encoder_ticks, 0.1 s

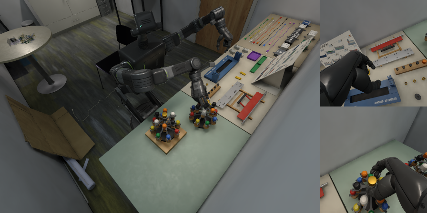R joints 125 9 -104 96 -108 93 -26, 560 5 211, 45 27 -85, 51 -86 0, 38, tips 15 21 124, 24 73 125, 7 74 125, -10 40 66, -22 39 59. L joints 126 89 -79 115 94 -89 40, 399 399 279, 3 -20 -98, -99 -15 0, 21, tips 15 -22 124, 15 -72 126, 6 -43 74, -10 -40 66, -21 -39 59. Torso joints 201. Base. Camera 788 -553 913, -46 40 -80, 71 70 -6
3475,2154,859,3139,816,3107,1754,38,15,21,124,24,73,125,7,74,125,-10,40,66,-22,39,59,3477,3060,1155,3360,3113,1035,2504,21,15,-22,124,15,-72,126,6,-43,74,-10,-40,66,-21,-39,59,201,0,0,2048

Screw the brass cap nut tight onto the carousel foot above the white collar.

3475,2154,860,3140,818,3108,1754,36,15,23,124,24,70,125,7,71,125,-10,40,66,-21,39,60,3477,3060,1155,3360,3112,1034,2504,20,15,-22,124,15,-71,126,7,-44,74,-10,-40,66,-22,-39,59,201,0,0,2048
